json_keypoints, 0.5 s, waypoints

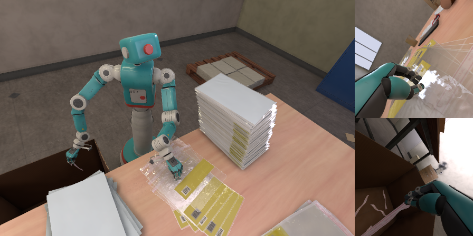R 349 -350 511, 28 -14 -95, 84 -44 31, 0, tips 11 29 83, 17 33 83, 4 34 84, -6 27 40, -14 26 37. L 539 221 759, 31 26 -91, -70 -58 -41, 4, tips 10 -24 82, 16 -38 83, 4 -37 83, -6 -26 44, -14 -25 39. Camera 933 151 1531, -70 7 -71, 0 100 10
{"right": {"points": [316.1, -332.8, 625.4, 341.1, -345.2, 508.3, 357.9, -353.9, 514.5], "thumb": [11.1, 29.1, 82.8], "index": [16.6, 33.4, 82.9], "middle": [4.0, 34.4, 83.7], "ring": [-6.3, 27.5, 40.0], "little": [-14.0, 26.2, 36.6]}, "left": {"points": [501.6, 189.6, 868.4, 531.0, 214.1, 754.0, 547.7, 227.9, 763.7], "thumb": [10.3, -23.9, 82.1], "index": [15.7, -37.8, 82.9], "middle": [4.3, -37.4, 82.8], "ring": [-6.4, -26.4, 43.7], "little": [-14.0, -25.4, 39.2]}}

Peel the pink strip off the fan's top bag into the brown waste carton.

{"right": {"points": [316.1, -332.8, 625.4, 325.1, -336.9, 502.4, 373.8, -362.2, 520.4], "thumb": [9.6, 6.9, 82.2], "index": [16.1, 54.9, 82.2], "middle": [4.3, 55.0, 82.8], "ring": [-6.2, 27.4, 42.0], "little": [-14.2, 26.2, 38.4]}, "left": {"points": [501.3, 190.2, 862.8, 530.8, 214.8, 748.4, 547.3, 228.5, 758.1], "thumb": [10.3, -23.8, 82.1], "index": [15.2, -37.7, 82.4], "middle": [5.0, -37.5, 82.5], "ring": [-6.4, -26.5, 44.2], "little": [-14.2, -25.4, 39.9]}}
